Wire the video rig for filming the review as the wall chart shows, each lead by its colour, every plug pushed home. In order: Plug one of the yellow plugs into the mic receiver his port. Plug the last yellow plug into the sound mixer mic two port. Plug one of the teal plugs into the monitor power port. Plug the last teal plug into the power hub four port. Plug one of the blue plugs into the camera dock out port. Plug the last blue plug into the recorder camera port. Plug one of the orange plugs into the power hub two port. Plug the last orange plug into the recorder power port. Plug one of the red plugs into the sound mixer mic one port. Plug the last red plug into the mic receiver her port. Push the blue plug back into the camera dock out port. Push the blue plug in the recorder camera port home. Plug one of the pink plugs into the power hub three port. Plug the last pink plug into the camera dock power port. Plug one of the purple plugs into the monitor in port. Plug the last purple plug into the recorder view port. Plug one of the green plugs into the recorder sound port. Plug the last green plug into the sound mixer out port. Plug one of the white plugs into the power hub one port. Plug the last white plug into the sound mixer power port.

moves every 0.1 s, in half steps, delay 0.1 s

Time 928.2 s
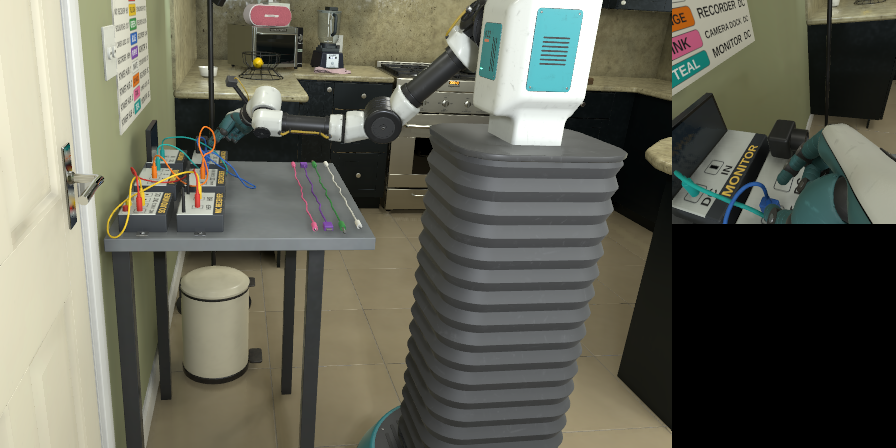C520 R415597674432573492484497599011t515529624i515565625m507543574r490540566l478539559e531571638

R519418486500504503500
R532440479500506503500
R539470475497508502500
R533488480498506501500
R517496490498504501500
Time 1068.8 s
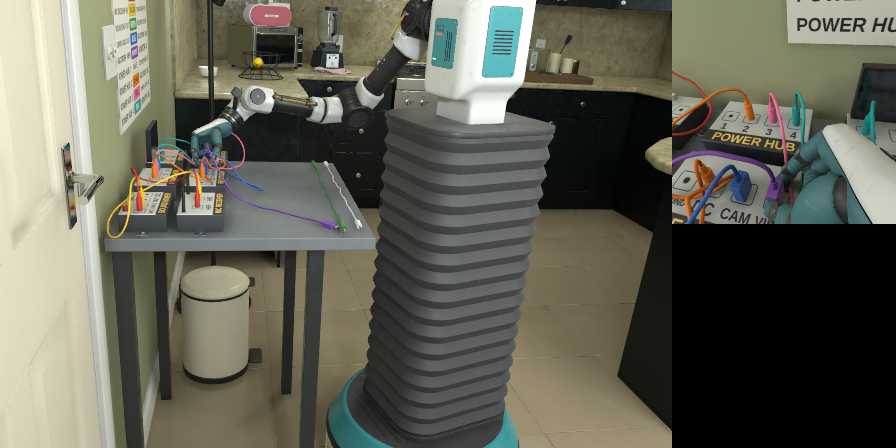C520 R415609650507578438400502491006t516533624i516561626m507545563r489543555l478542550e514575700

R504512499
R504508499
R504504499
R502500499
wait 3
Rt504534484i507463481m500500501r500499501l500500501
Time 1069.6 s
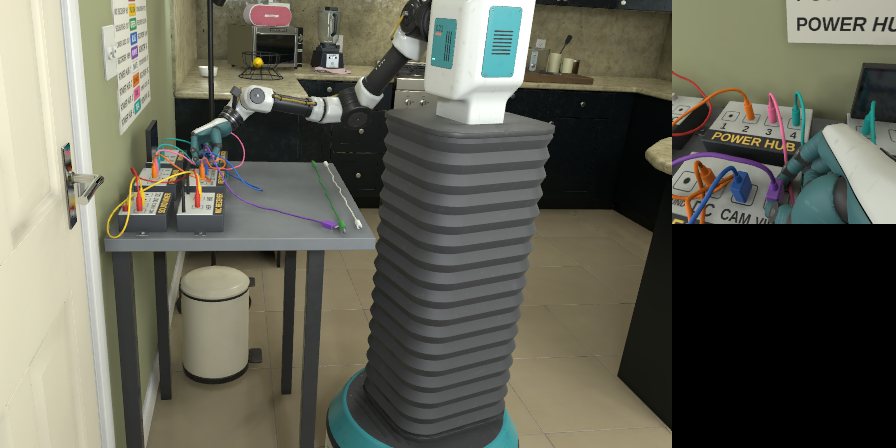C520 R414609650508578438400503491006t516532624i516561626m507545563r489543555l478542550e514575700

Rt501521493i503478491m500499505r500498504
Rt500504499i500496498m499499510r500497508l501498504
Rt500497500i500503499m499500507r500499505l501498505
Rm500500503r500500503l501498505
Rt499498500i500502500m500500502r500500502l500499504
Rm500500502l500499504
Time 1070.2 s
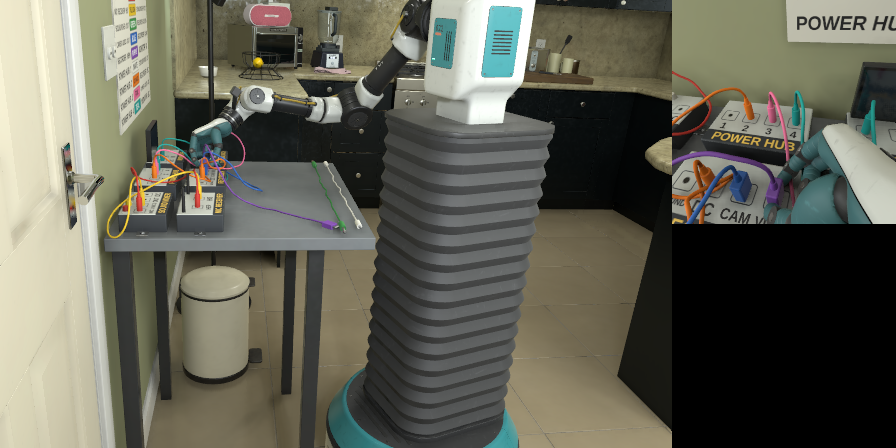C520 R414609650508578438400503491010t516529624i515564625m506544571r490541562l479539556e514575700

Rm500500502r500500502l501500505
R502488503i500499500m500500502r500500502l501500505
R502472513t500501500
R502450519499504498500
R502430516500512500500
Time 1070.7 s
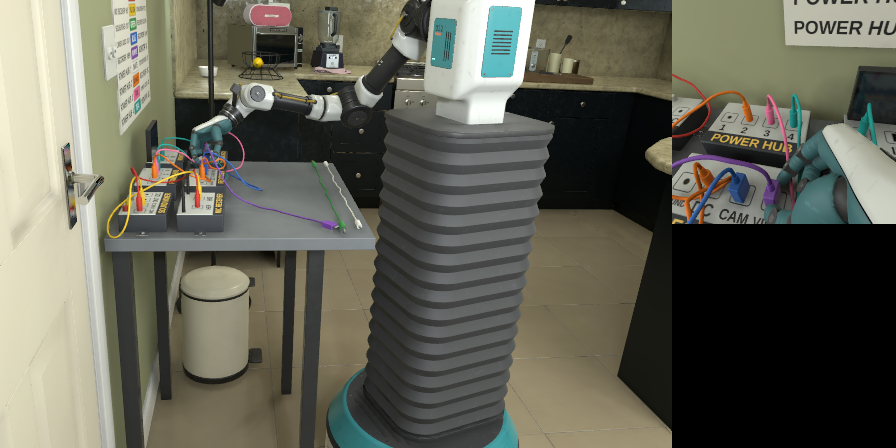C520 R415607651508578438400503491010t515529624i515565625m506543574r490541566l479539563e514574702

R505414506500524500500
R509402498500532500500l500500499
R511404494500538500500l500500498
R511422494503540500500
R510450493502540499500l500500498
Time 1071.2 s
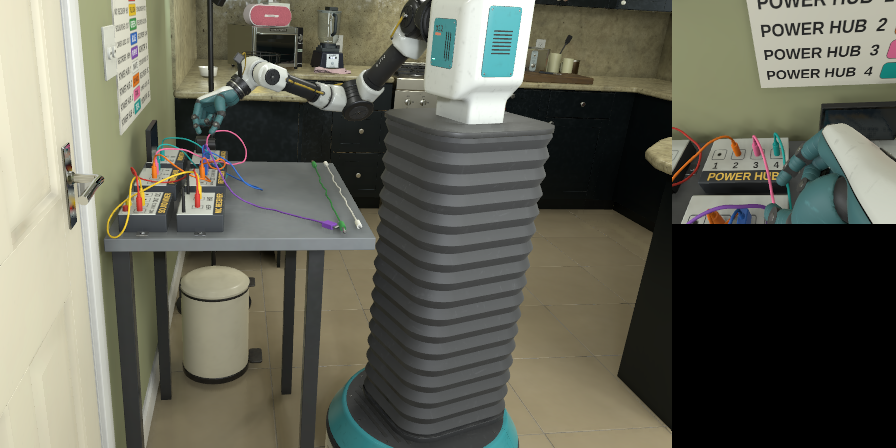C520 R415586653493578438401503515010t515529624i515564625m506543574r490540566l479539561e515570709

R510472493500542500500
R511490492500542500500
R511496492503542500500
R510498490503540500500
R510498490502540499500
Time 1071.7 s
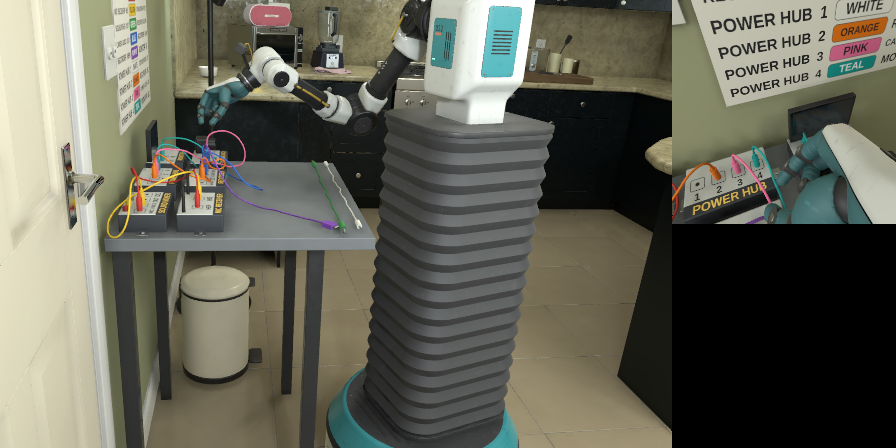C520 R417581652472579446413503549010t515529624i515564625m506543574r490540566l478539560e518579697

R510500490502540499500
R510500490502540499500
R510500490503540500500
R510498490503542500500
R510500490503542498500
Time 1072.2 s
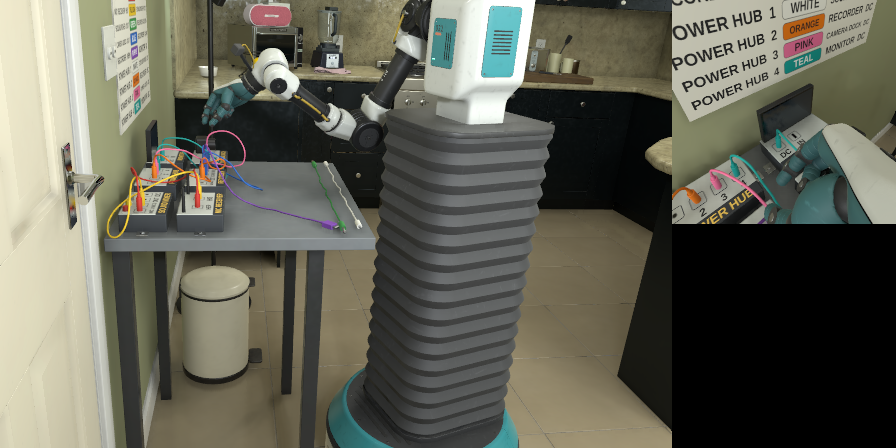C520 R418581651455579459435502576010t515529624i515564625m506543574r490540566l478539560e521586675

R510504490503540498500
R510516490502540499500
R508532491503538500500
R508550491503538500500
R507562492503534500500
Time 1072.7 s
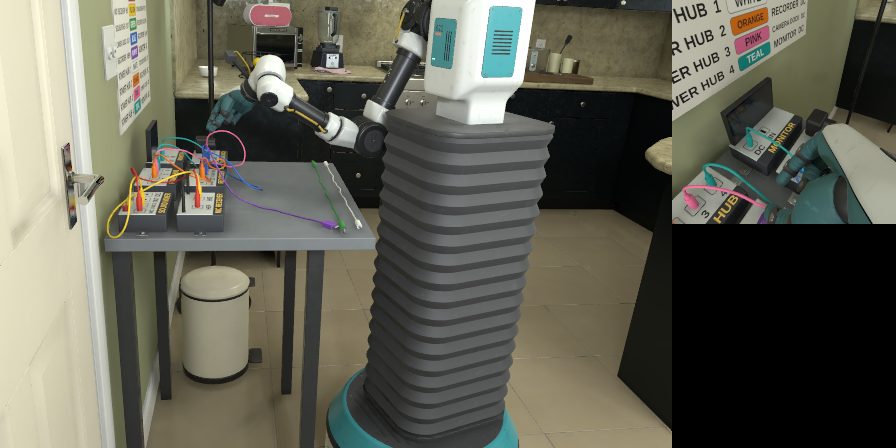C520 R420586650445581478464501593010t515529624i515564625m506543574r490540566l478539560e522586657

R507564492500528500500
R505558494500522500500
R505538496500516500500
hold
hold
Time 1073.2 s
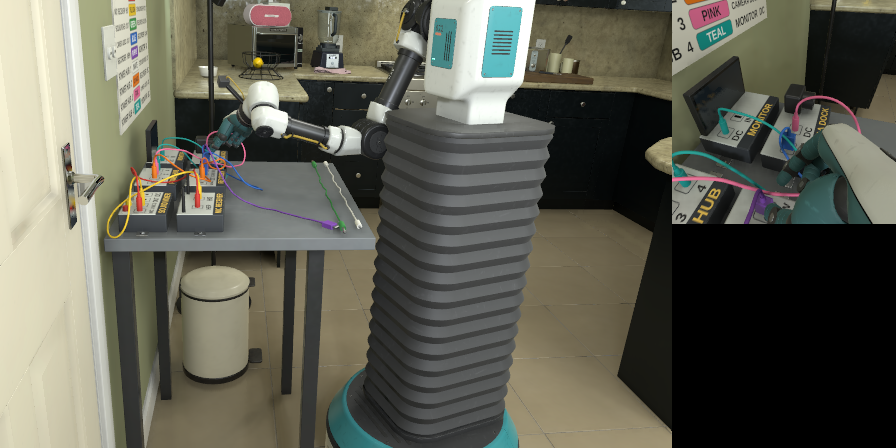C520 R420599649442581490484501599010t515529624i515564625m506543574r490540566l478539560e525586651

hold
R499508498t500503499i500497499
R498520497t501510497i501490497m500500498r500500498l500501498
R495524496503498500500t500504499i500496499m500500499r501500500l500500499
R493518498t501510497i501491497m500500498r500500498l501500498
R493512498t502515495i503485495m500500497r500500497l501501497
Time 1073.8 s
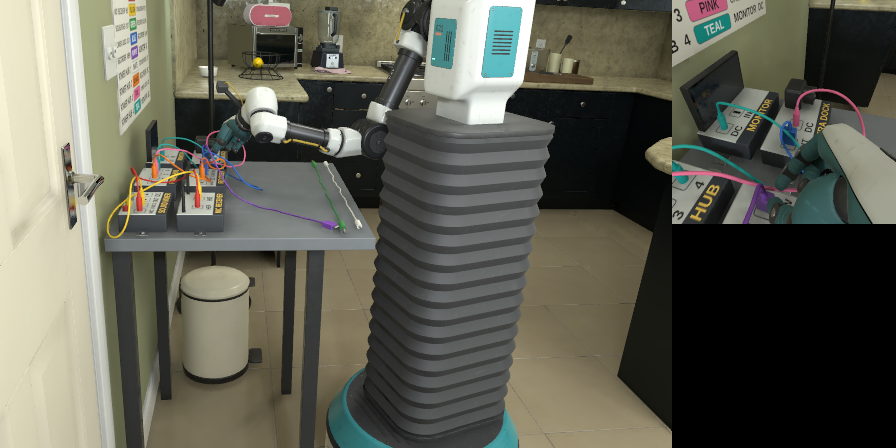C520 R419603649442581490484500599000t516536622i516558623m506543573r490540565l478539559e525586651

R493508498t502515495i503486495m500500497l501501497
R493506498t499490503i498510503m500500502r500500502l500500502
R490512497t499490503m500500504r500499503l500500502
R490516497t499490503i498513504r500500502l500500502
R490520497t499496501i497514504r500500502l500500501
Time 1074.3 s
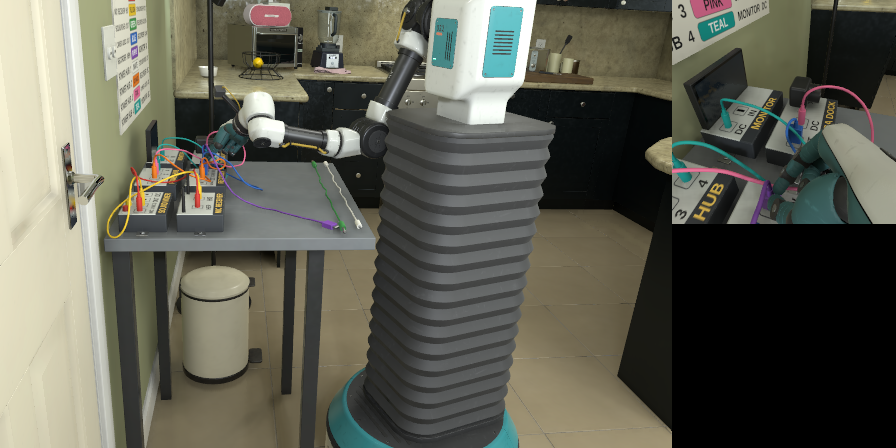C520 R417604649441580491484499599000t516535623i517552622m506543573r490540564l479539558e524586651

R490520497i497516505
Ri496518505r500500501
Ri496520505
Ri496521505
Ri498508501
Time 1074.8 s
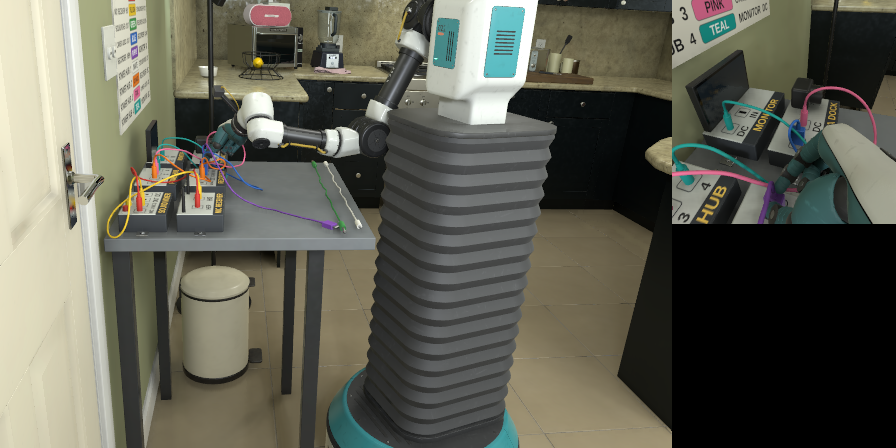C520 R417606649441580491484500599007t515531624i515563625m506544574r490540566l479539559e523585651

Ri501494499
Ri501491498
R509492496i501493499
hold
hold
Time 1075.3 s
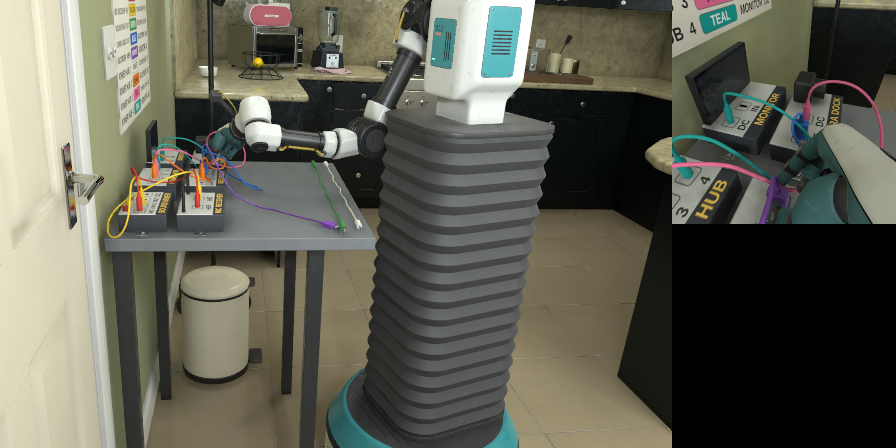C520 R416607648442581490483500599008t515531624i515564625m507544574r490540566l479539559e523586651

hold
hold
Ri500498499
R503494498
R502492499i500498500
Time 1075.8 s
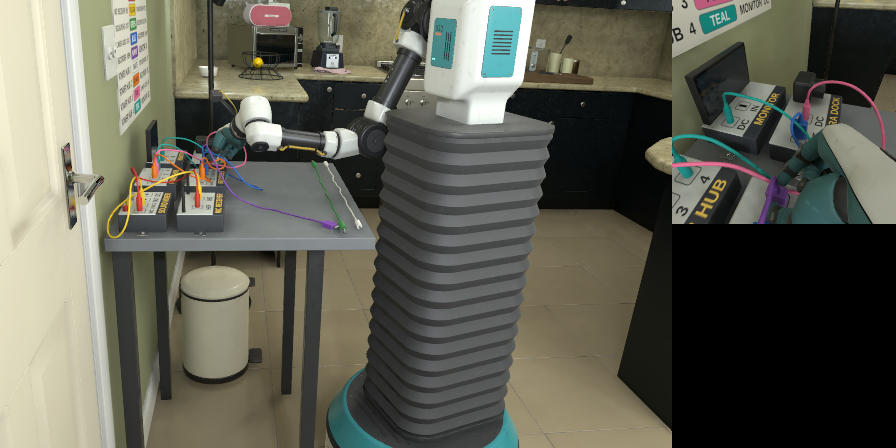C520 R416607648442581490483500599008t515531624i515564625m507544574r490540566l479539559e523586651

R500488497
R500486497
R502488499
R502492499i500498499
hold
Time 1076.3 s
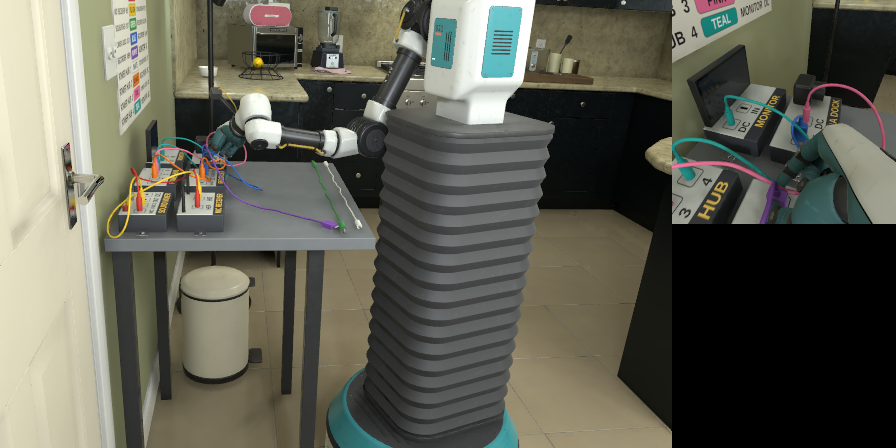C520 R416606648442581490483500599008t515531624i515563626m507544574r490540566l479539559e523585651

Ri500498499
hold
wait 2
R502498499i500499500
R500500500
hold
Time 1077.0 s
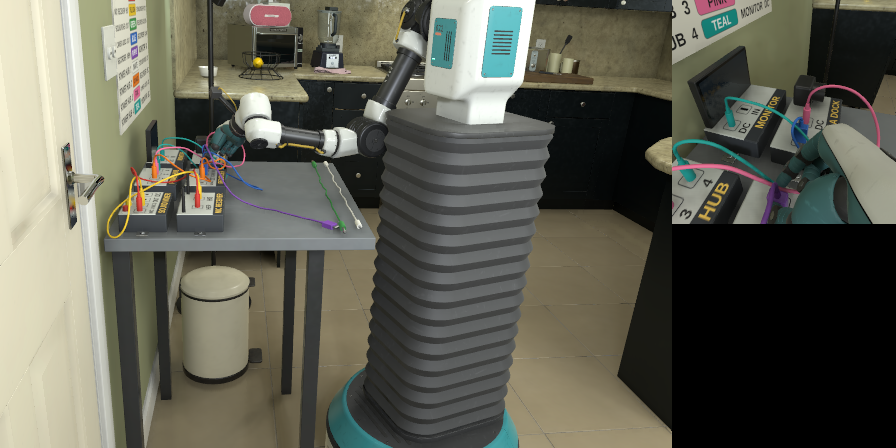C520 R416605648442581490483500599007t515531624i515562625m507544574r490540566l479539559e523585651

hold
R502498499
hold
Rt500501500
Rt501504499i501497499
R503500498t502512497i502489497m500500497r500500498l500500498
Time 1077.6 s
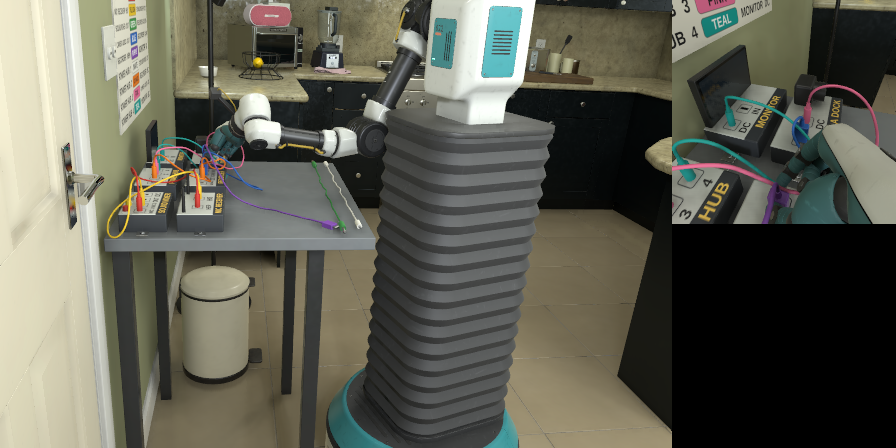C520 R415606648442581490483500599007t515531624i515562625m507544574r490540566l479539559e522585651

R503502498t501505499i501495499m500500499r500500499l501500500
R503504498t501513496i502487496m500500497r500501498l501500498
R504506499t502519493i503482493m500500497r500500497l501500498
R504510499t501517494i502483494
Rt501515495i502485495m500500497r500500497l500500498
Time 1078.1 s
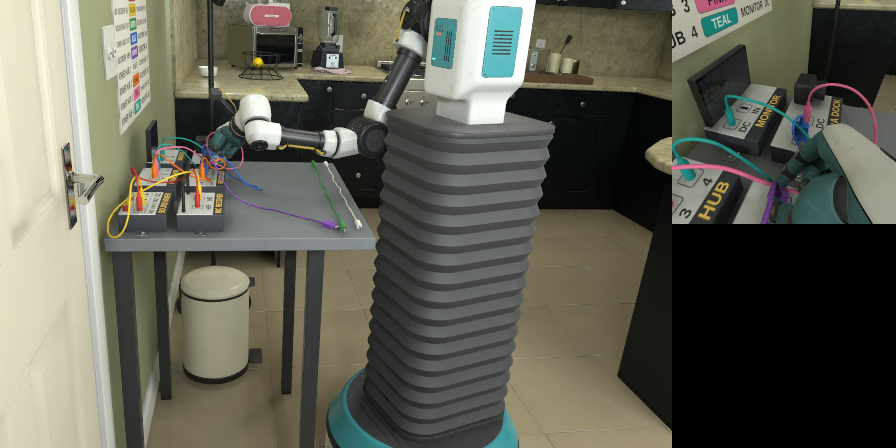C520 R416606648441580490483500599001t516535623i517558624m507544571r490540564l479540557e523585651

Rt501513496i502488496m500500497r500500497l500500498
Rt501511497i502490497m500500497l500500498
R502508499t500508498i500493498m500500497r500500497l500501498
Rt499506499i499495499m500500497l500501498
Rt499504499i500496499m500501498r500501498
Ri500497499m500501500r499502500
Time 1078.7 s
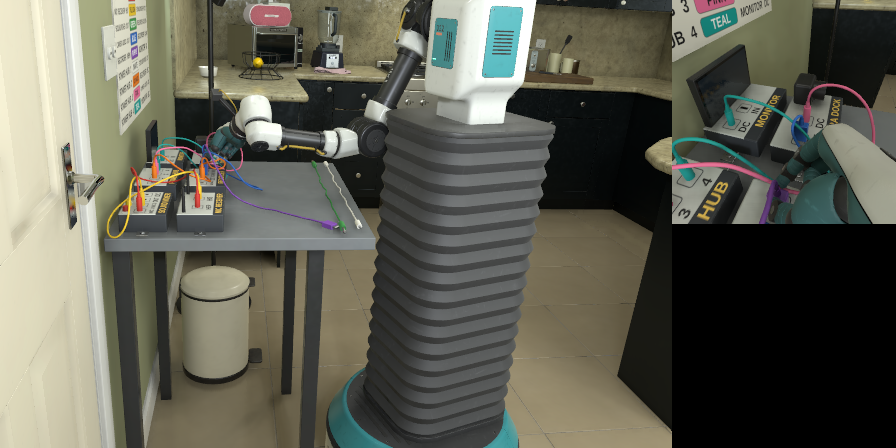C520 R416606648441580490483500599002t517535624i516559625m507544565r490540559l479540553e523585651

Rt499504499m500500501l500500501
R506500498t499503499i500498499m500500502r500500501
R509496498500502497500t499500500i500501500m500500502r500500502l500500502
R516494501t499497500i499503500m500497505r500499507l501497504
R518492501t499496500i499503500m500498505r500499506l501499505
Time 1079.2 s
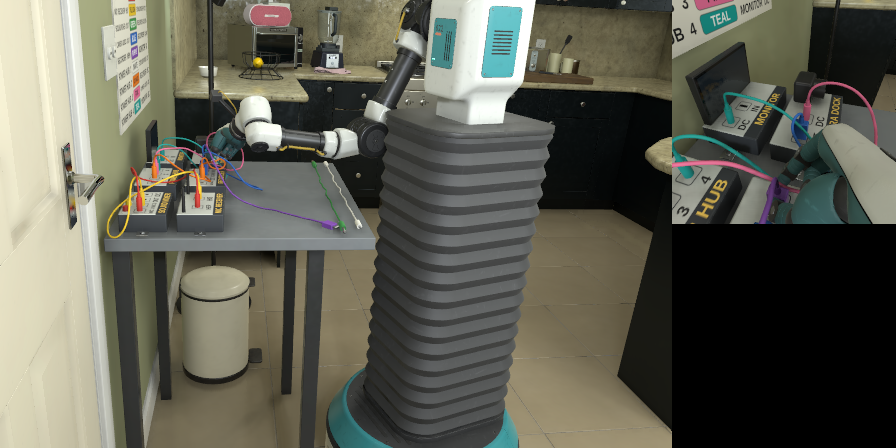C520 R416607648442581491484500599003t516535624i516560625m507544566r490541559l478541554e523585651

R522494503m500499504r500499505
R522494503l500500502
R517494502m499500502l500500501
hold
Rm500501502
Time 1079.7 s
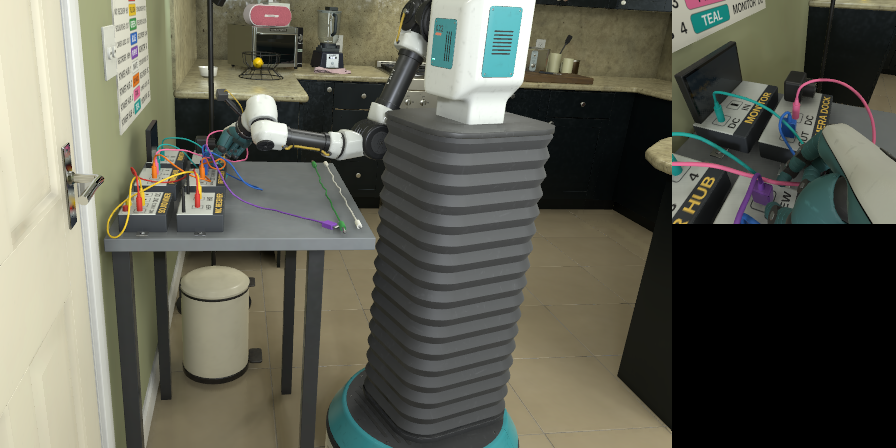C520 R420607649443581491484500599007t515531624i515563625m507542572r490540566l479539559e526587651

hold
Rm500501501
hold
hold
R504498505
R504500512
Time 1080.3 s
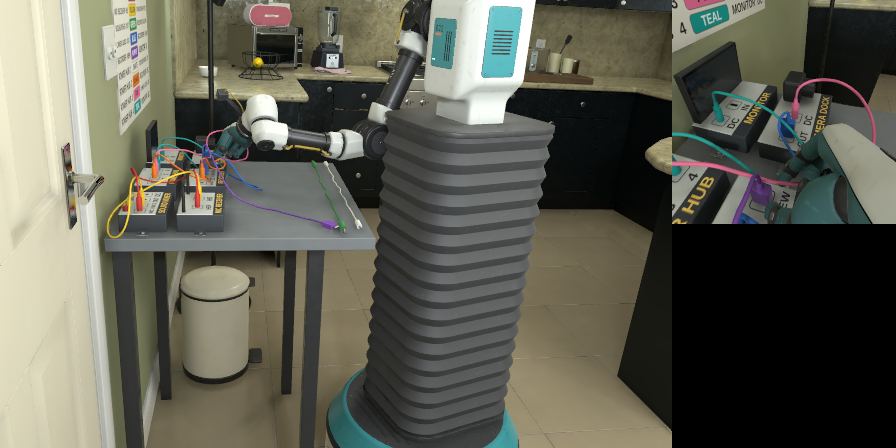C520 R420606649443581491484500599008t515531624i515563625m506543574r490540566l479539559e526587651

R503500518498500501500
R502498519
R504494515
R504490512
R504484505
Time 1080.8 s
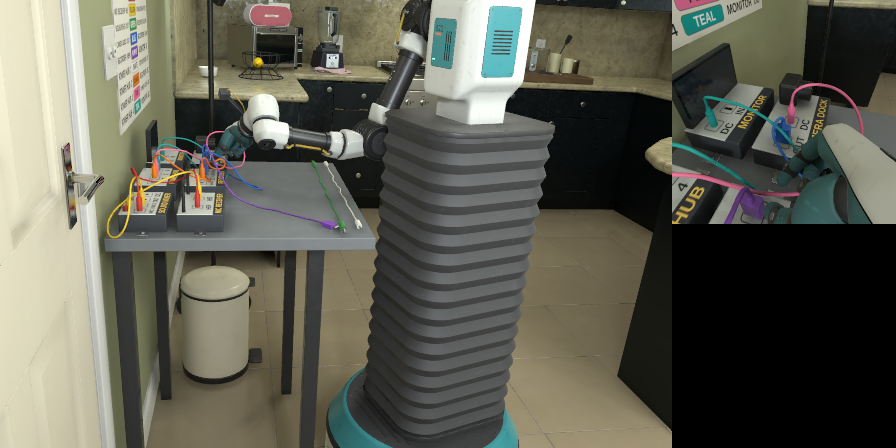C520 R421607653442581490484501599008t515531624i515563625m506543574r490540566l479539559e527588655

R503482500
R504478495
R502480493
R503482488
R504488485
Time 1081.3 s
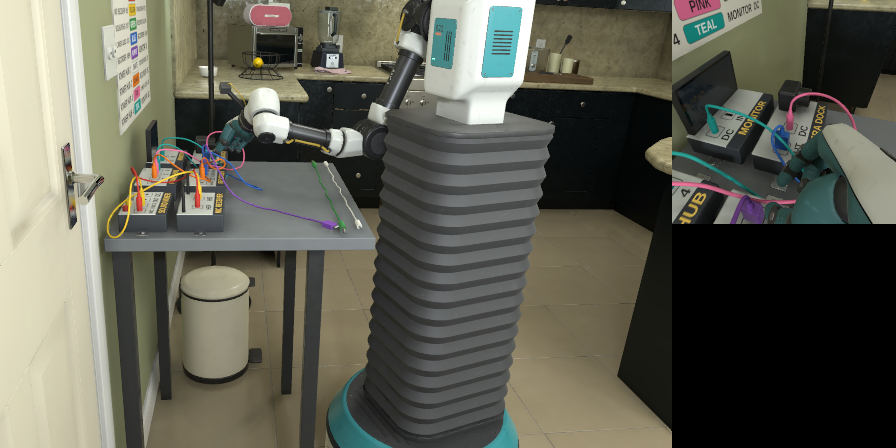C520 R421603653442581490484500599008t515531624i515563625m506543574r490540566l479539559e526588655

R504492482
R506498481
R506502481
R505504484
R502506489
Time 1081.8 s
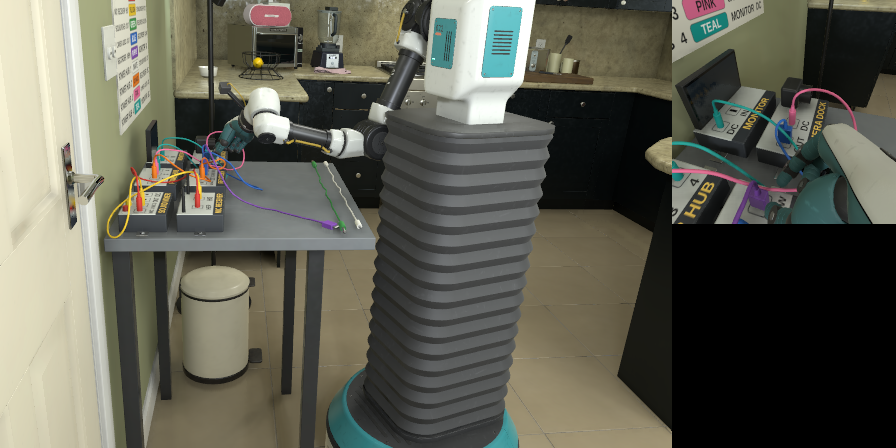C520 R422603649442581490484500599008t515531624i515563625m506543574r490540566l479539559e527587651

R502510493
R500514497
R502514499
R500512500
R502512499
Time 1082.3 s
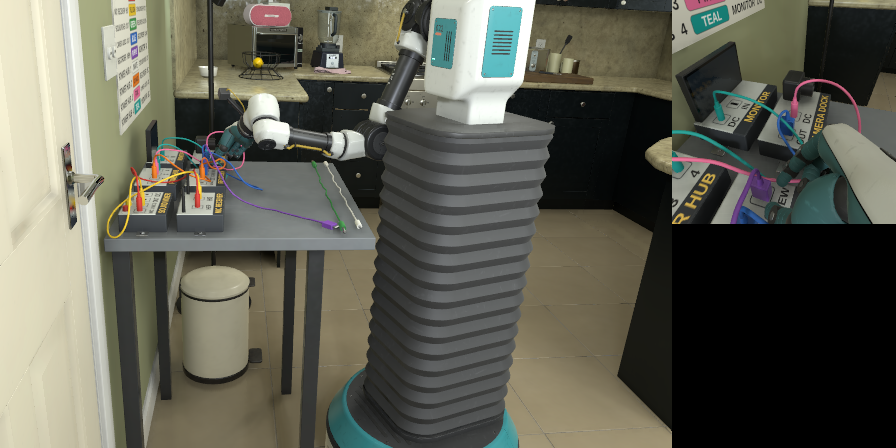C520 R421606648442581490484500599008t515531624i515563625m506543574r490540566l479539559e527587650

hold
hold
R502496499
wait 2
R498496501
R495496504500498500500
R491496504
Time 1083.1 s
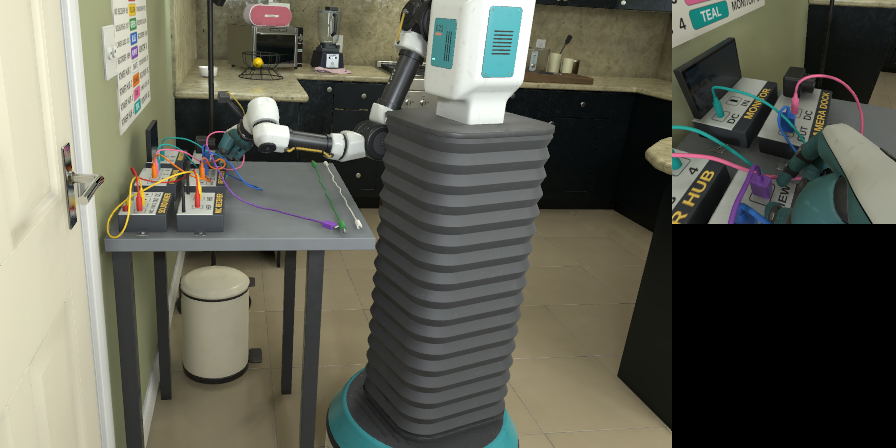C520 R421608648442581490484500599008t515531624i515563625m506543574r490540566l479539559e527587651

R491496504
R490498500501500502500
R492498499
R492498496
R490496497
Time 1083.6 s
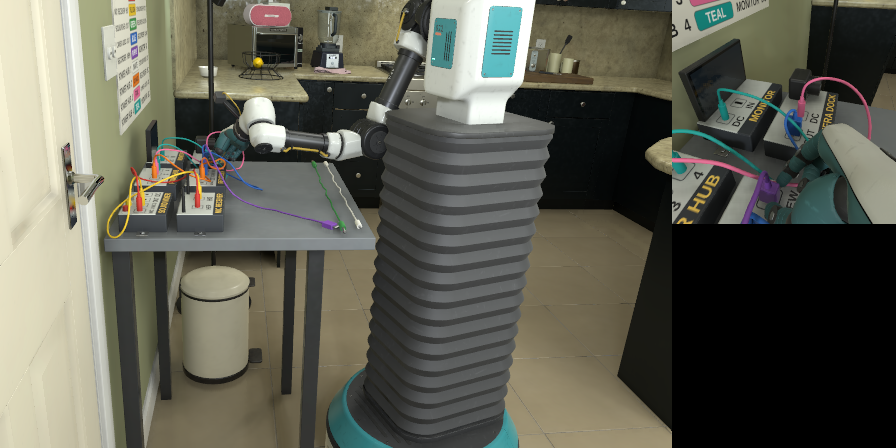C520 R418608648442581490483500599008t515531624i515563625m506543574r490540566l479539559e525586651

R490498497
R492496499
R496496498
hold
hold
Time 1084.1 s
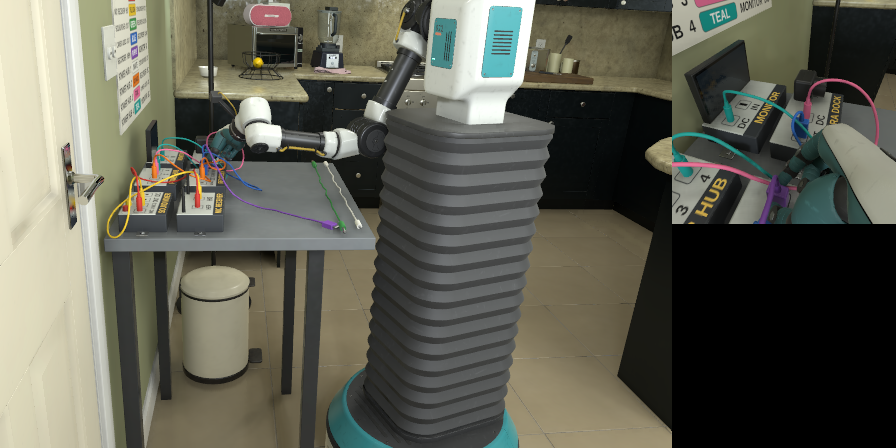C520 R416608648442581490483500599008t515531624i515563625m506543574r490540566l479539559e523585651

hold
Rt500504500i501496500
hold
Ri500496500
Rt500503500i500496500
Rt500503500i500495500
Rt500499500i500498500
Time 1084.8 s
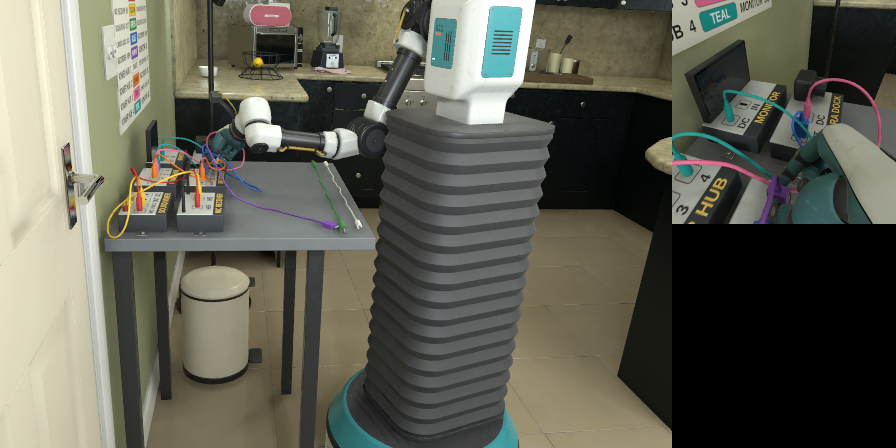C520 R416608648442581490483500599003t515534624i516560626m506543574r490540566l479539559e523585651

Rt501511497i502488496m500500499r500500499l500500499
Rt502521492i504478491m500500497r500500497l500500497
Rt503528489i506472487l501500497
Ri505473487m500500497r500500497
Rt503526489m500500497r500500497l501501498
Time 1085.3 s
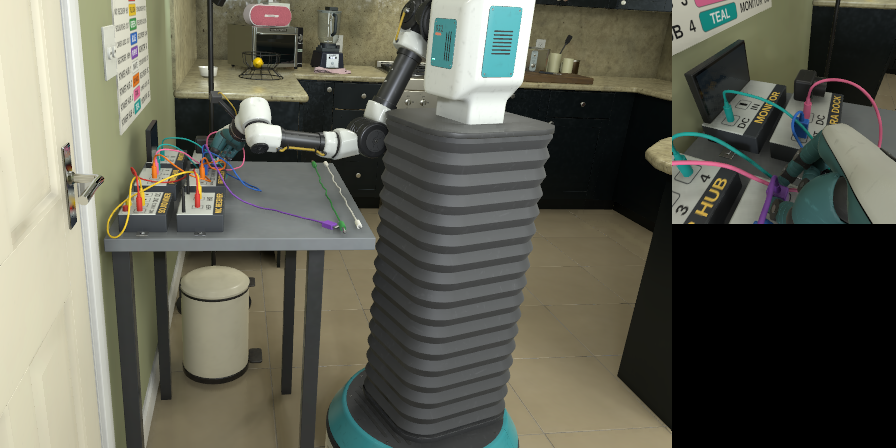C520 R416608648442581490483500599000t515537624i516558626m506544571r490540563l479539557e523585651

Rm500500497l501501498
Rm500500497r500500497l500500498
Rm500500497r500500497l500500498
hold
Rm500500497r500501498l500501498
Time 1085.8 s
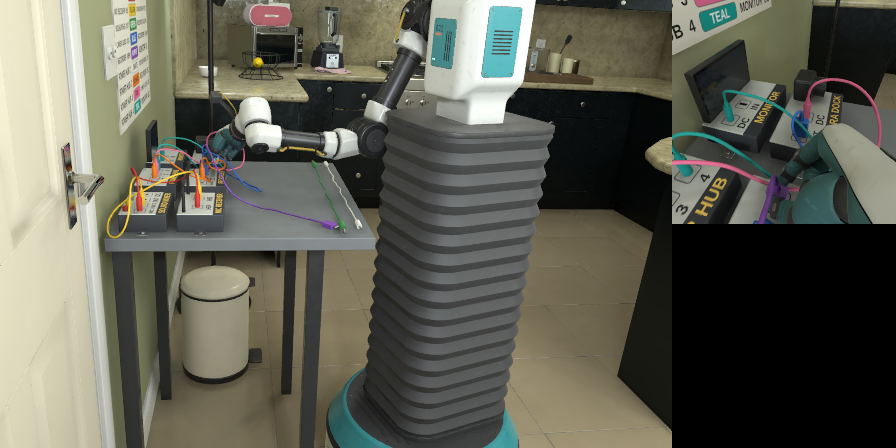C520 R416608648442581490484500599000t516537624i517558626m506544567r490540560l479540554e523585651

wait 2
R502494499m500501498r500501498l500501499
R499490498
R499486498
R498484497r499502499
R499480498
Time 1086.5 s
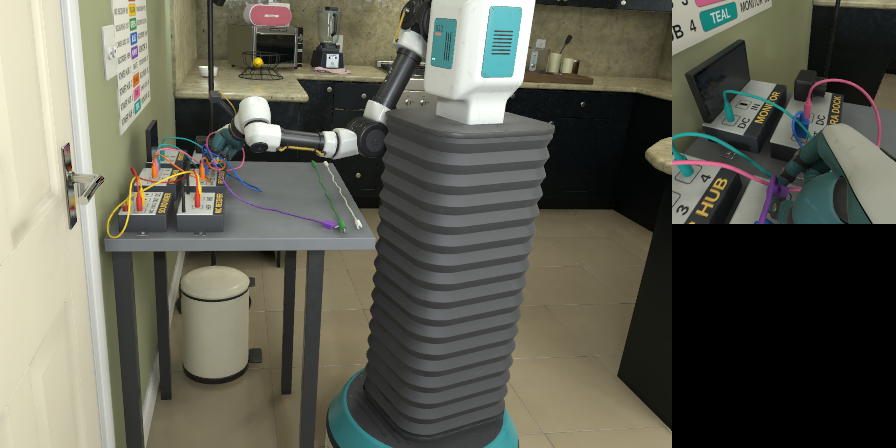C520 R415608648442581490483500599000t515537624i516558626m506545563r490541556l478542551e523585651

R502474499
R502470499
R503470498
R507486500
R506488501
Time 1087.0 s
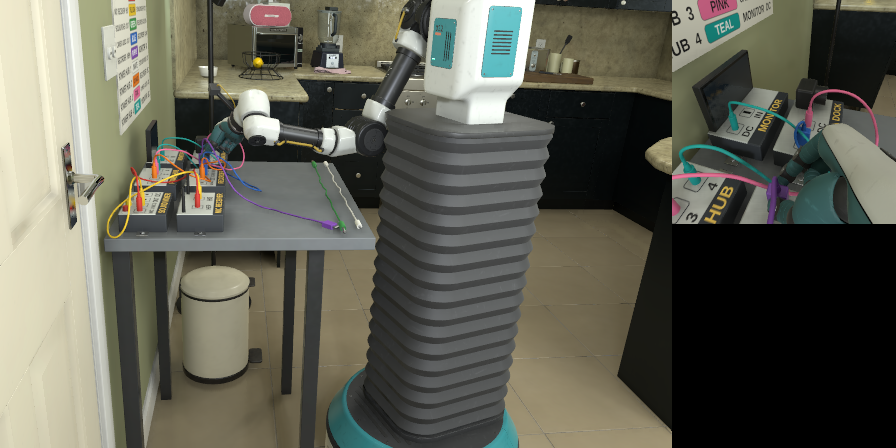C520 R415603648442581490483500599000t515537624i517558626m506545563r490543556l478542551e522585650

R506488501
R506488501
R506490501
R504494499
hold
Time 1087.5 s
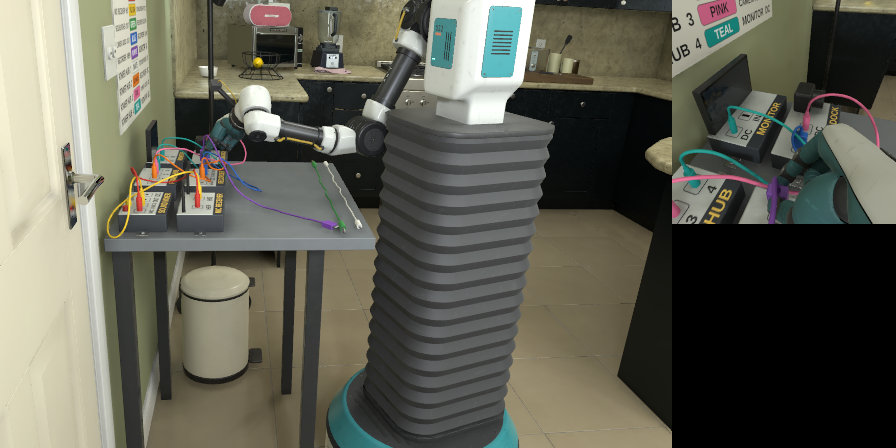C520 R416601648442581490483500599000t515537624i517558626m506545563r490543556l478542551e522585650

hold
R503472500
R501446502
R494426509500502500500
R488424517
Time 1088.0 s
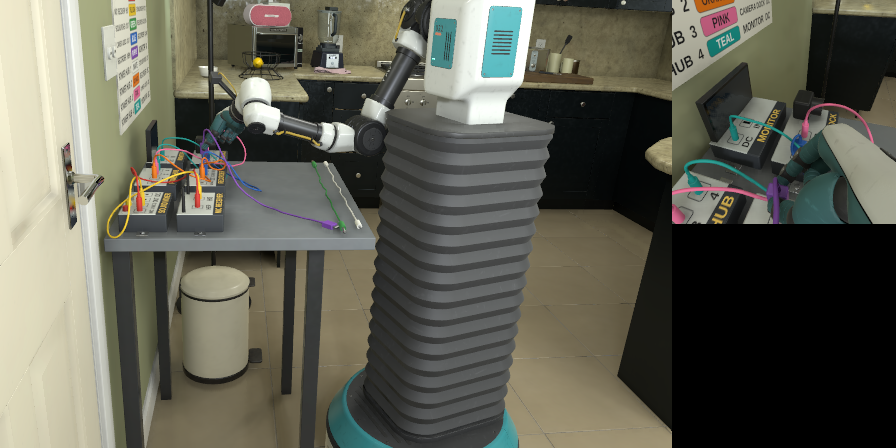C520 R416595648442581490483500599000t515537624i517558626m506545563r490543556l478542551e521584650

R478428527500502500500
R468434537498502501500
R458446547498504501500
R451458555
R447464560500504500500
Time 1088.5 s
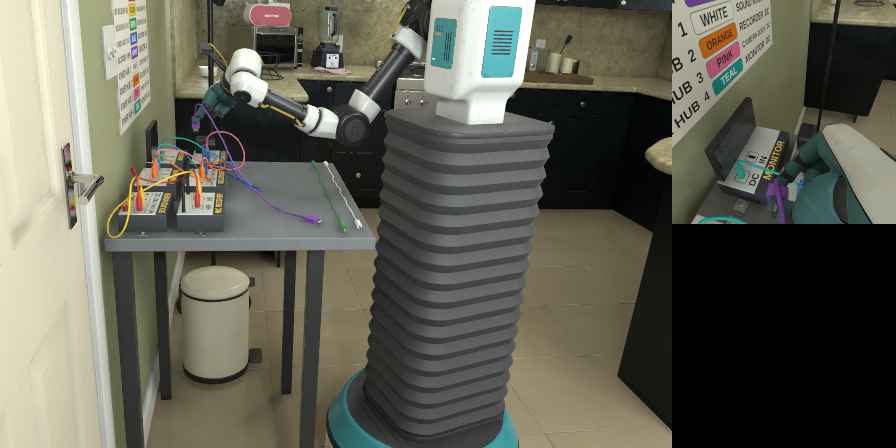C520 R408580657441581491486501599000t515537624i517558626m506545563r490543556l478542551e510579654

R446468561500504500500
R446468558498504501500
R446472558498504501500
R448486554498504501500
R451502547
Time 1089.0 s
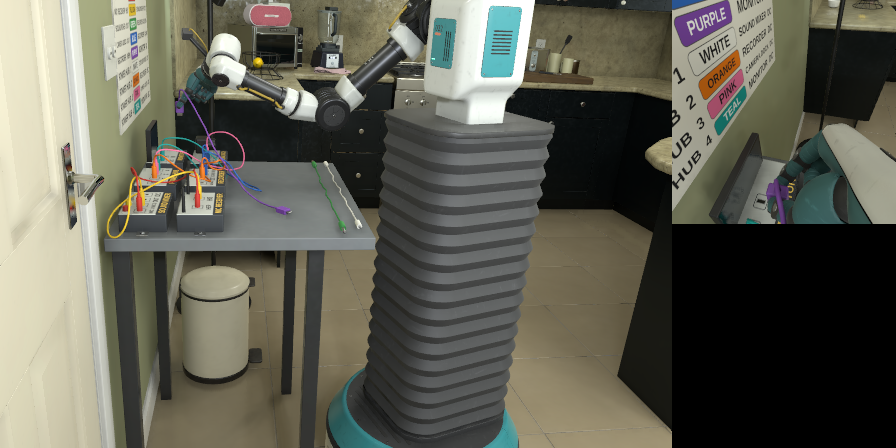C520 R393573672441581492489502599000t515537624i517558626m506545563r490543556l478542551e497570663

R457524535500504500500
R466540521
R476550511
R482548506
R488546504500502503500
